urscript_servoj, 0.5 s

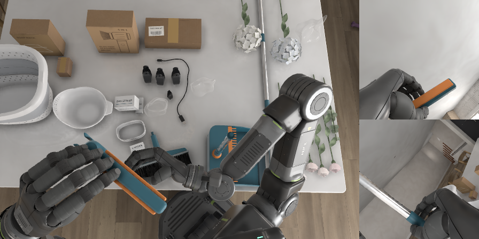R joints -34 144 80 140 -146 65 19, 332 39 1454, 36 93 7, 93 -37 9, 15, tips 15 30 124, 21 60 125, 4 60 125, -13 58 121, -27 58 109. L joints 111 14 -20 69 131 -44 -19, 294 45 1777, -15 -99 -3, 11 1 -99, 21, tips 15 -27 125, 21 -63 125, 5 -63 125, -12 -64 121, -27 -61 109. Torso joints 376. Camera 202 10 2171, 19 -20 -96, -70 -72 1
servoj([-0.5886, 2.5166, 1.3975, 2.4488, -2.5474, 1.1266, 0.3339]) # right
rq_move(216) # right
set_thumb([0.015, 0.030, 0.124]) # right
set_index([0.021, 0.060, 0.125]) # right
set_middle([0.004, 0.060, 0.125]) # right
set_ring([-0.013, 0.058, 0.121]) # right
set_little([-0.027, 0.058, 0.109]) # right
servoj([1.9340, 0.2488, -0.3521, 1.2061, 2.2882, -0.7669, -0.3355]) # left
rq_move(199) # left
set_thumb([0.015, -0.027, 0.125]) # left
set_index([0.021, -0.063, 0.125]) # left
set_middle([0.005, -0.063, 0.125]) # left
set_ring([-0.012, -0.064, 0.121]) # left
set_little([-0.027, -0.061, 0.109]) # left
set_torso([0.376])

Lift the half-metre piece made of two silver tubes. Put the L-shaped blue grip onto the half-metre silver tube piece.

servoj([-0.5881, 2.5156, 1.3980, 2.4499, -2.5469, 1.1261, 0.3343]) # right
rq_move(253) # right
set_thumb([0.017, 0.048, 0.118]) # right
set_index([0.021, 0.050, 0.121]) # right
set_middle([0.005, 0.055, 0.123]) # right
set_ring([-0.012, 0.054, 0.119]) # right
servoj([1.9633, 0.0521, -0.1596, 0.8691, 2.5073, -1.0994, -0.4949]) # left
rq_move(240) # left
set_thumb([0.013, -0.046, 0.119]) # left
set_index([0.021, -0.052, 0.121]) # left
set_middle([0.005, -0.058, 0.123]) # left
set_ring([-0.012, -0.063, 0.121]) # left
set_little([-0.027, -0.060, 0.109]) # left
